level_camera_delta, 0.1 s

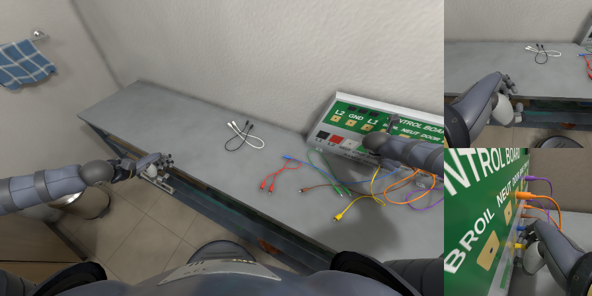R 666 518 367, 34 80 50, 83 0 -56, 1, tips 13 35 105, 18 58 109, 7 45 62, -10 44 55, -22 42 50. L -194 504 281, 57 82 -8, -14 0 -99, 13, tips 17 -27 107, 17 -67 107, 7 -44 74, -10 -40 66, -22 -39 60. Base. Head -2 52. Camera 595, 0 78 62, 100 0 0

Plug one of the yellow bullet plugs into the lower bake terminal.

R503500509498499497499t508526482i507473478m500500500r500500500l500501499 L501501502500500500501t500500500i501500500m500500500r500500500l500500499 B500500500
